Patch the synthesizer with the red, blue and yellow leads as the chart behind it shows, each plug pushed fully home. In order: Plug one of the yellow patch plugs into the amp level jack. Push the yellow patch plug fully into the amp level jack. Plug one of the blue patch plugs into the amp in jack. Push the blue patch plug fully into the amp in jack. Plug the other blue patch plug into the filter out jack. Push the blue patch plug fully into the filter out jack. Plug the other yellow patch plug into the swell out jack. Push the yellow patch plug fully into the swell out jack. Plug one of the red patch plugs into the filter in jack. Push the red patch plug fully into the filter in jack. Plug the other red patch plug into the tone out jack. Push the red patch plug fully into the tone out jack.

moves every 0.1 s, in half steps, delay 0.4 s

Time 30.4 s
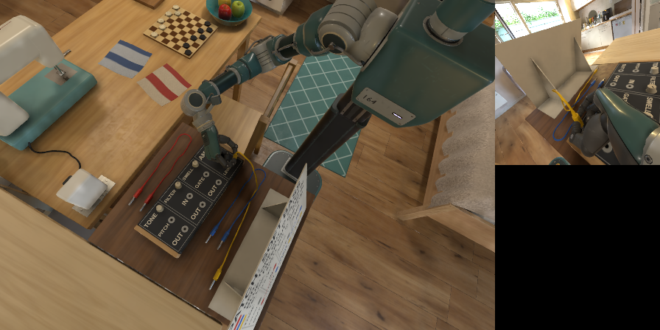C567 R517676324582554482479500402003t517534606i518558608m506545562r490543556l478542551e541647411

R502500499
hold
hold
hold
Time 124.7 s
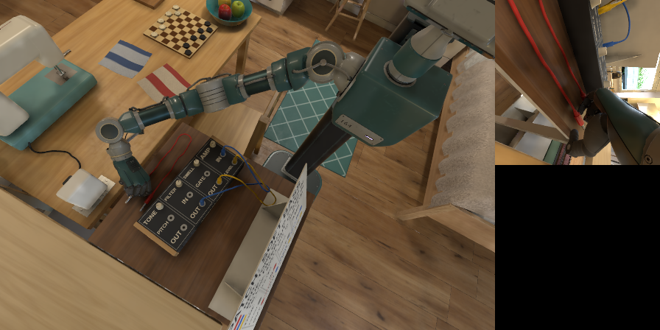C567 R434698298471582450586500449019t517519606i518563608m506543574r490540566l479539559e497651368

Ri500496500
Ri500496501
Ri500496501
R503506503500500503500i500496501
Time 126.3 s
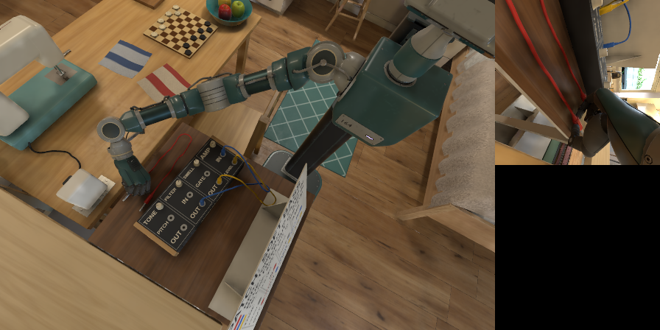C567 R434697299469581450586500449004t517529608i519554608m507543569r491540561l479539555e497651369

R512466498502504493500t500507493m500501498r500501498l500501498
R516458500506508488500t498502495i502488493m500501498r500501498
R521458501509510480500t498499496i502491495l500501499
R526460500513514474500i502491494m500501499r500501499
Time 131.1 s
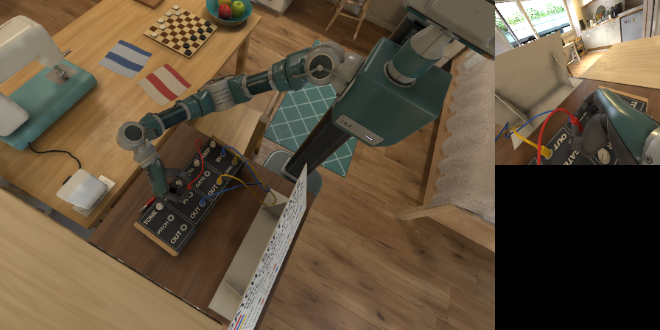C567 R482670293584554491489500401007t518526607i519551608m507545563r490543556l478541551e503659375

R503516495
R502514499
R501512502
R501510502t499502498i502493495
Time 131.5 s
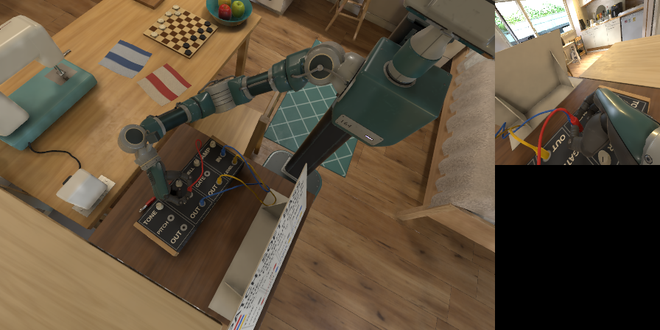C567 R483673291584554491490501401007t518526607i519551608m507545563r490543556l478541551e504660373

hold
R503502500
hold
hold
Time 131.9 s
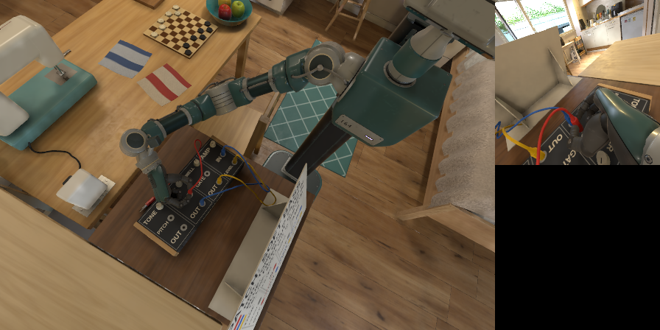C567 R483676291584554491489500401007t518526607i519551608m507545563r490543556l478541551e504661373

hold
hold
R501500502
R498500504500500503500
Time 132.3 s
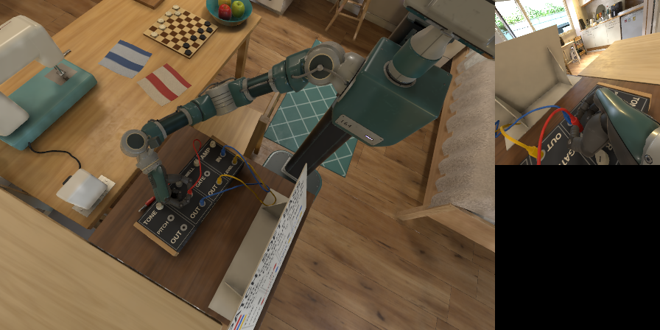C567 R482677291584554491489500401007t518526607i519551607m507545563r490543556l478541551e504661373

R497500505501500507500
R497502505501500514500t499503498i502492494
R500506503503500523500i502493495
R501508502502500532500
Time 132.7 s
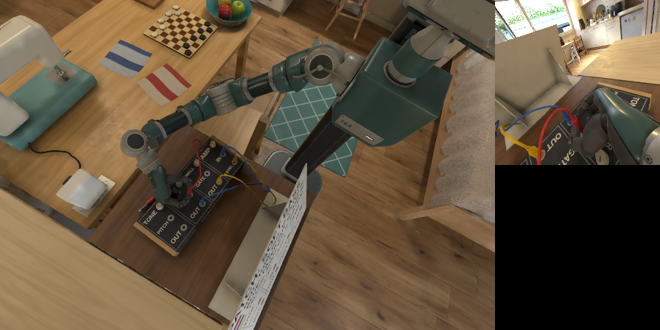C567 R482677291584554491489500401007t518526607i519551607m507545563r490543556l478541551e504661373

R503510500503500536500t499504498i502492494
R503514500503500533500t498506497i502490493
R503514500504500527500t497507497i502489493
R503508500502500522500t498508496i503488491
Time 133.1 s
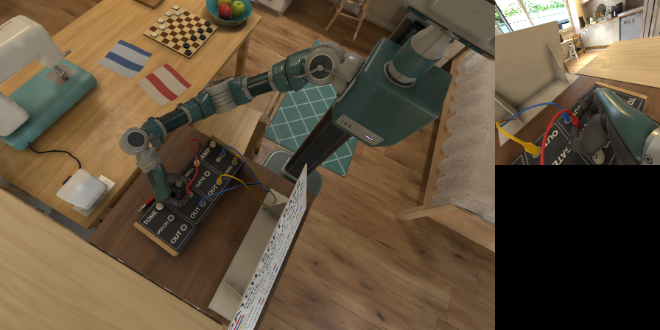C567 R481678292576564492489500401007t518526607i519551607m507545563r490543556l478541551e504660376

R503506500t497509495i502487490
Rt497509494
Ri503485489
Rt496508494
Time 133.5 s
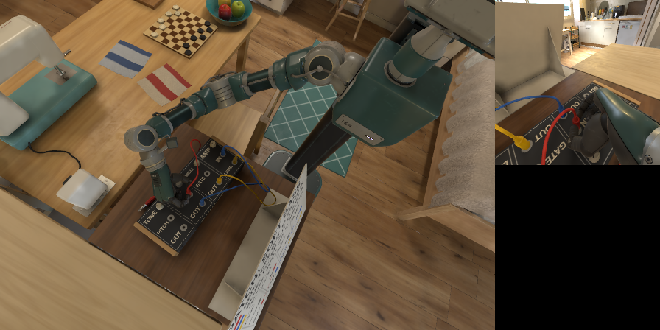C567 R480680292561579494490500401006t519527608i520551607m507545563r490543556l478541551e504659380

hold
hold
Rt497504498i501492495
R503504500t500500499i500499500
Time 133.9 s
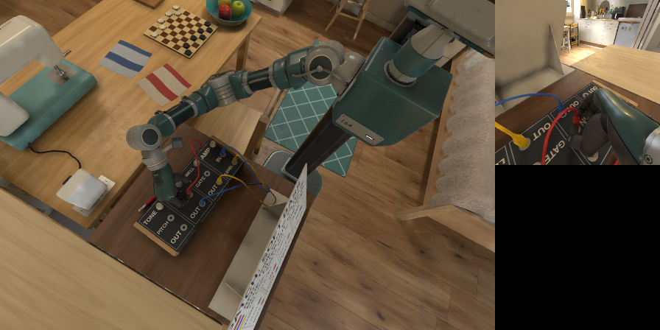C567 R480680292558581494490500401005t520528608i520552608m507545563r490543556l478541551e504659380

R503500500t500499500i500501500
R503496500t500498500i500501500
R504484505t499498500i500502500
R503476507t499497500i500503500
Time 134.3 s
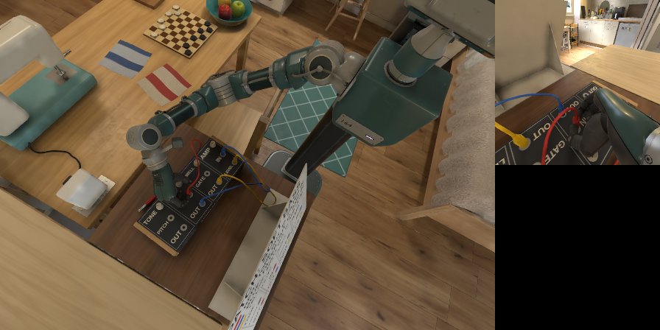C567 R480680292558581494490500401005t520529609i519553608m507545563r490543556l478541551e504659380

R503474510t498495500i499510500m500499504r500499504l500500502
R503480507t499498498i499510500m500499506r500499503l500499503
Rt499502498i499507500m500500506r500498506l501498506
Rt499505498m500500506r500499504
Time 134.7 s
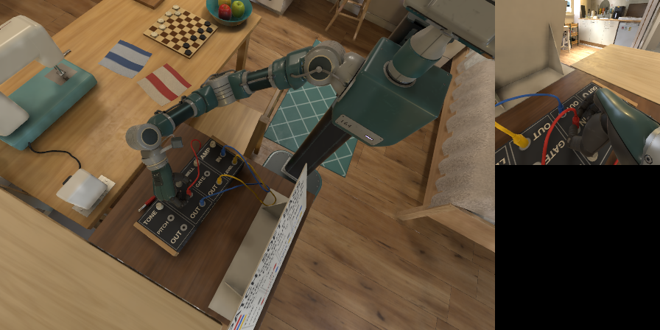C567 R480678293559581494490500401009t519526609i519555608m507545563r490543556l478541551e503658381

Rt499505499m500499505r500500504l500500503
Rr499500503l500500502
Rt500502500i500497500m500500502r500499504l500499502
R503498500500502503500t500504500i500495500
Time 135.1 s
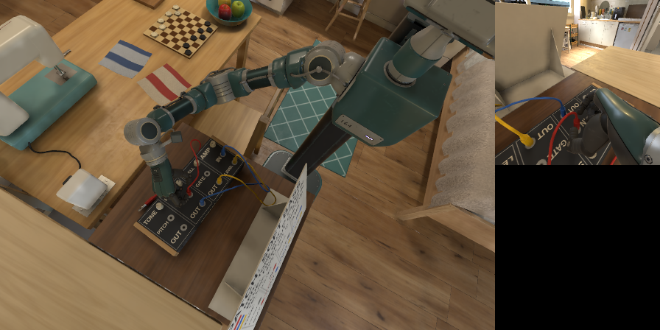C567 R480675294559581494490500401015t518524607i518565608m507544569r490541561l479540556e503657382

Rt500504500i500495500
R503498503500500500500t500504500i500495500
Rt500503500i500495500
Rt500503500i501495500
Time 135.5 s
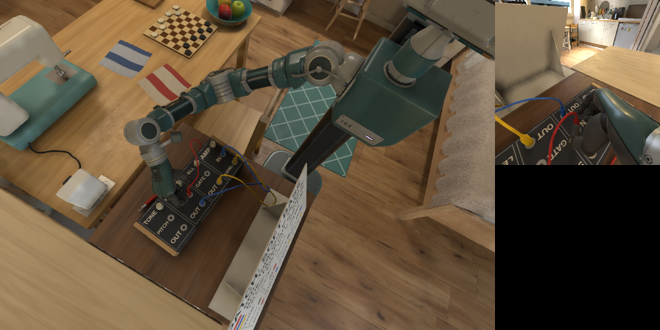C567 R480675294559581494490500401010t517529606i518563608m507543574r490540566l479539559e503657382

Rt500503500i501495500
Rt501505497i501494496m500500499r500500499
Rt502512493i503488491m500500497r500500497l501501498
R503506500t503517489i504483487
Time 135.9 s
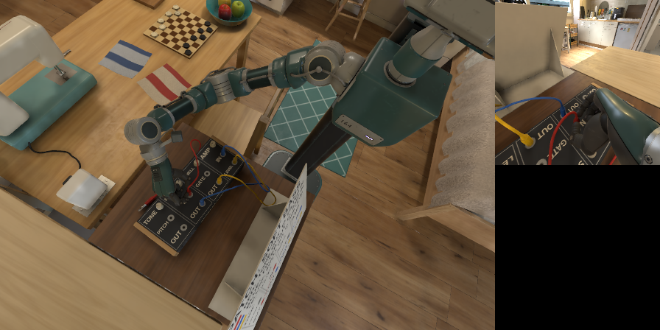C567 R480675294558581494489500401002t517533607i518557608m507544574r490540566l479539559e503657382

R503512500i503486491m500500497r500500497l501501497
R504520499t502516491i504484490m500500497r500500497
R506530501m500500497l500500498
R504536502m500500497r500500497l500500498
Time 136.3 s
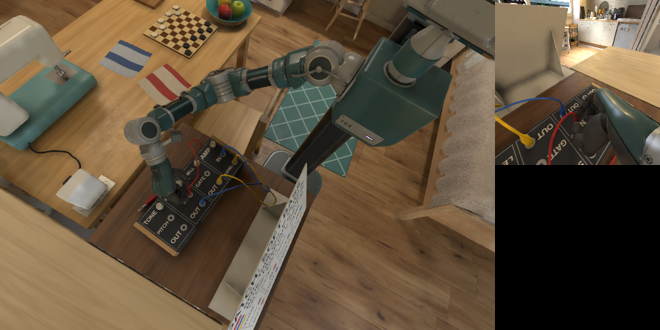C567 R480675294558581494489500401000t518536605i519554607m507544572r490540564l479539558e503657382

R506540501m500500497l500500498
R506528501m500500497r500500497l500501498
hold
R508518501m500500497r499501498l500501498
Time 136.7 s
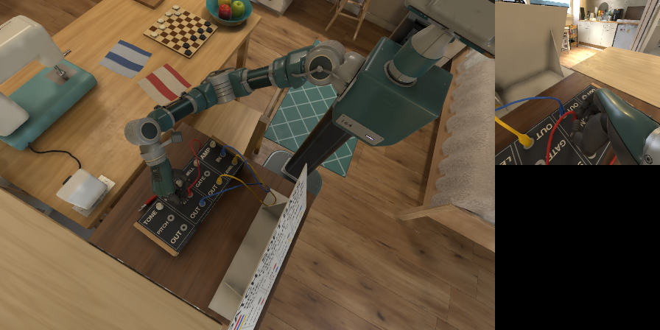C567 R480677294558581493489499401000t519536605i519554606m507544568r491540561l479540555e503658382

R508514501
R508512501
Rm500501499r500501499l500501499
hold
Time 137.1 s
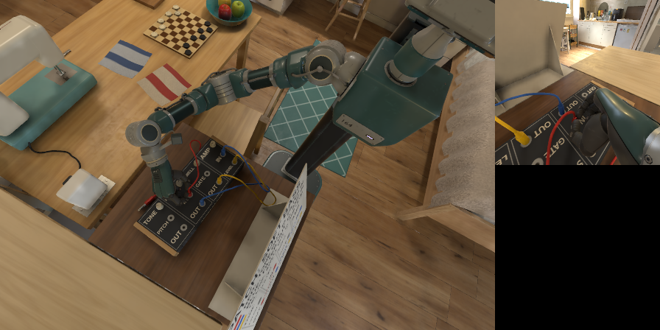C567 R480679294558581493489499401000t520536605i519554606m507544565r491540558l479541553e504659382

hold
Rr500502499
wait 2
Rt500509496i502492496
R507510502t500499500i500499500r500499500
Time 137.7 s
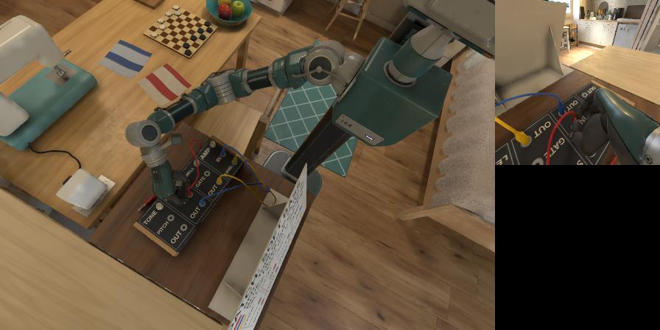C567 R480678294558581493489500401000t520536605i519554606m507545562r490543556l478542551e503658382

R507506502i500501500
R507502502t499498500i498501500
R498494501t500497501i499503500
R490486503t500496502
R478480505498498504500t498491502i498511501m500499504r500499502l500499503
R473480504499494508500t497487501i498515501m500499506r500498506
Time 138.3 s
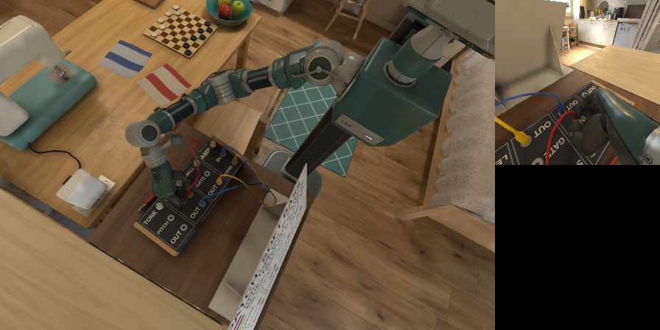C567 R480679294558581494489500401000t520535604i520554606m507545562r490542556l478542551e504658382

R470480504497490515500t496484504i497518501m499500506r500499505l501498506
R470484504495486522500t496485509i497518508m499500506l500499503
R471486505491482527500t497486514i498518516m500500506r500500502l500500503
R474488506491480530500t502482513i500514515r500500502l500500502
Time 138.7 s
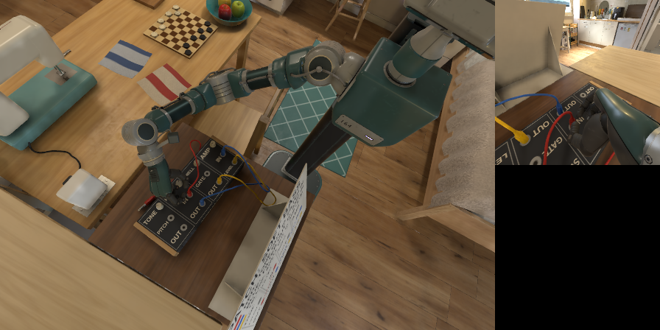C567 R476676294557582494490499400011t519528606i518562607m507544565r490541557l478541552e501656380

R477488506492480532500t502482508i501513508r500500502
R478490505492480532500i501506503r500500502
R478490505491480533500t498496500i500507500r500500502l500500501
R477492506491480533500t498500500r500500502
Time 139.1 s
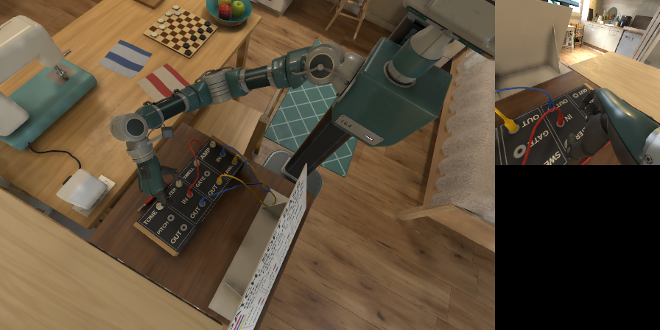C567 R469674295544590496502494400043t515508619i514588621m506544573r490540562l478540557e499653378

R477494506492480532500
R477496506492478532500l501499501
R478500508492478532500
R478502508491480530500
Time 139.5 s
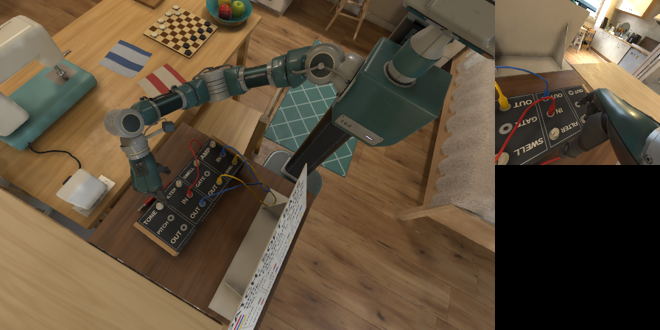C567 R463672296523597495518491402063t516494624i515599625m507544574r490540565l478540559e498650379

R479504506489480532500
R479506506491480533500
R479506506492478532500
R478508508492478532500
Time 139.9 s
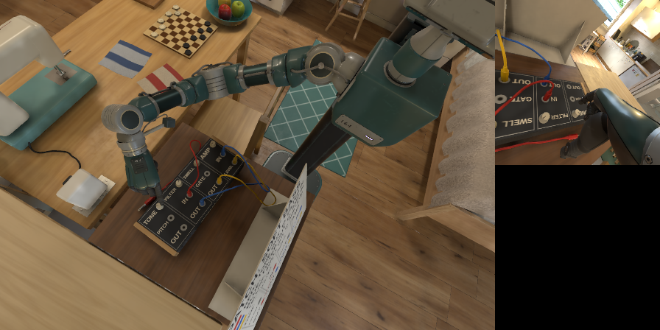C567 R457672297502600491535491407064t515493624i515600625m507544574r490540566l479539560e497649380

R478508508492480532500
R479508506492480532500
R479514506491480530500
R480522503491480530500
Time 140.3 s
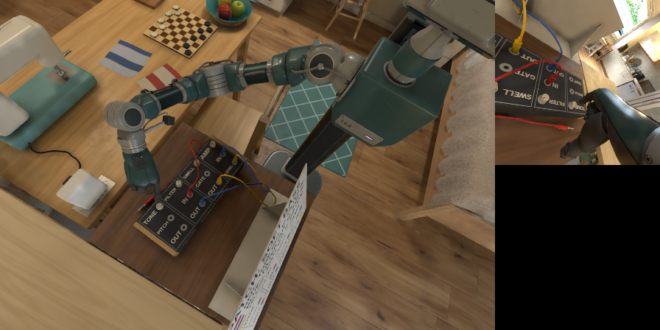C567 R451673298481597483550495414064t515493624i515600625m507544574r490540566l479539560e498649383

R484528503493482526500
R489528499493486523500
R494524499495490517500
R497516500498494510500
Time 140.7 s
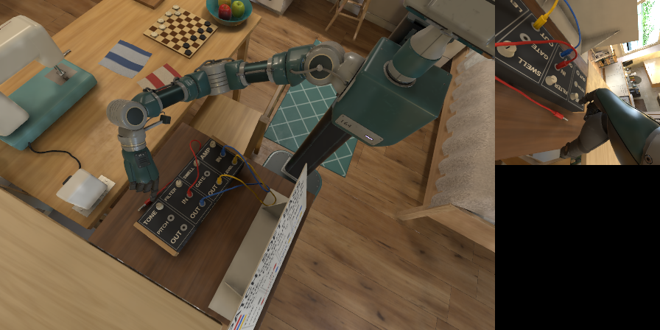C567 R445676299464589474563503422064t515493624i515600625m507544574r490540566l479539560e499651386

R500506500499498506500
hold
R503498500
hold
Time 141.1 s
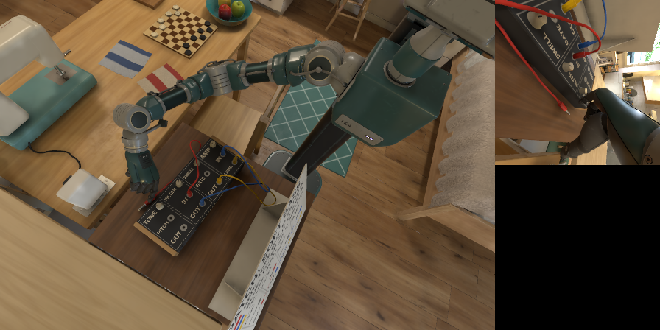C567 R442681299454582466569509428064t515493624i515600625m507544574r490540566l479539560e501653387

hold
hold
R504508499
R504516499
R506528501499498498500
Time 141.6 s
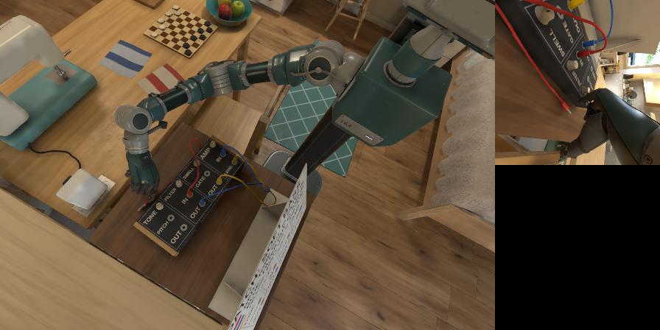C567 R442682299453581466569510428064t515493624i515600625m507544574r490540566l479539560e501653387

R506532501
R506532501
R504524502
R501520502
R501518502
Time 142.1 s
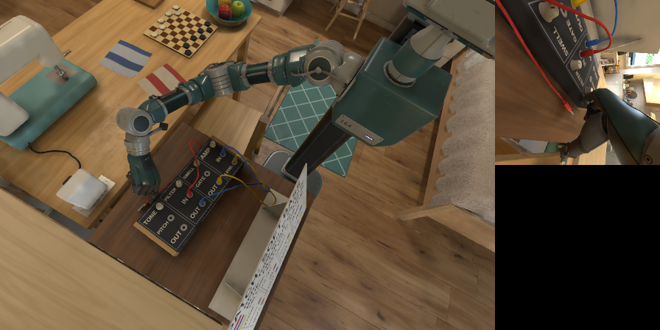C567 R442686299454581465570509429064t515493624i515600625m507544574r490540566l479539560e503655387

R498512504
R495506509
R492500509
R493498508
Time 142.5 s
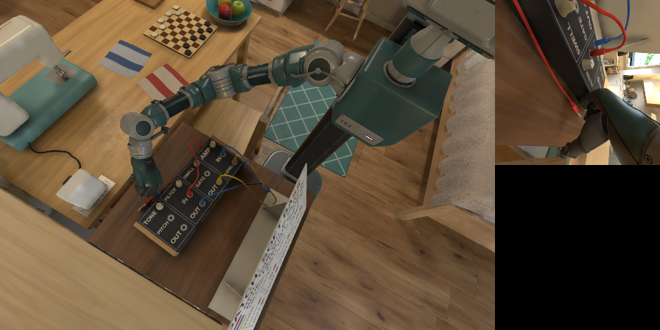C567 R442692299454581465570509429064t515493624i515600625m507544574r490540566l479539560e504657386

hold
hold
hold
R501500502t500506500i500493500
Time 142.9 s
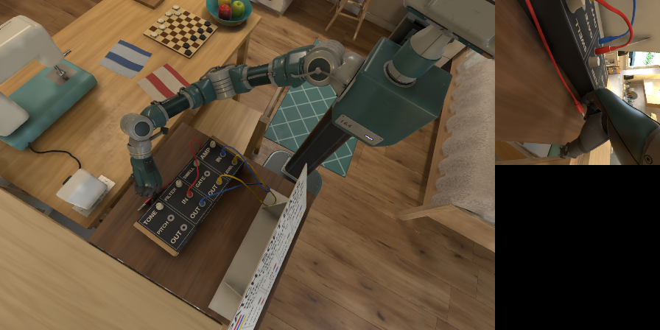C567 R441693300454581465570509429064t515493624i515601625m507544574r490540566l479539560e503657386

R500500503499498498500t500510500i500487497
R500502503t500512495i500487494
R500502503497498497500t500512489i500488486
R501500502496498498500t501512483i501489485
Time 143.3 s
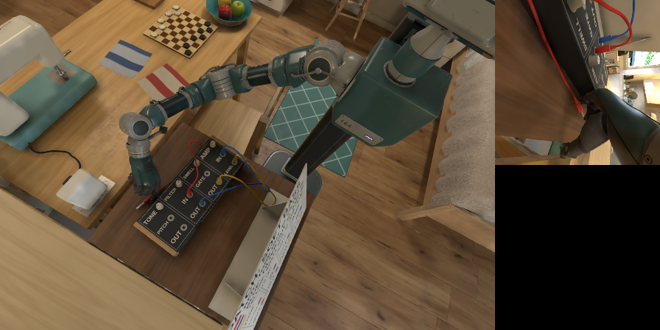C567 R440693301454581465570509429063t515494624i515600625m507544574r490540566l479539560e503657386

R500500500496496498500t501509487i501492490
R500504500i500497496
R499506498497498497500t500503498
R499508498497498497500i500499500
